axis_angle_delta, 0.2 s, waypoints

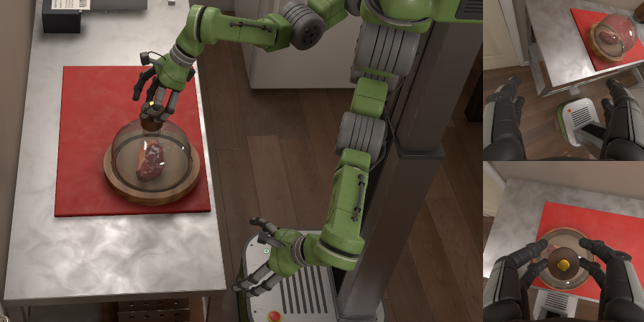R 547 41 234, 48 13 -86, 26 -97 0, 47, tips 18 -31 146, 18 32 146, -18 33 147, -18 -32 147. L 324 426 169, 52 -44 -73, -30 -90 33, 126, tips 18 74 147, 18 -74 147, -18 -74 147, -18 74 147. Base. Camera 544 1321 1414, -13 -68 -72, -99 8 10

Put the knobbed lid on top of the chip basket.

right position: -0.1 0.0 -0.1; gripper: 6.2; thumb: 0.0 -0.9 0.0; index: 0.0 0.9 0.0; middle: 0.0 0.0 -0.1; ring: 0.0 0.0 -0.2
left position: 0.0 0.0 0.0; rotation: 0.92 -0.39 0.02 0.1
base: 0.0 0.0 0.0
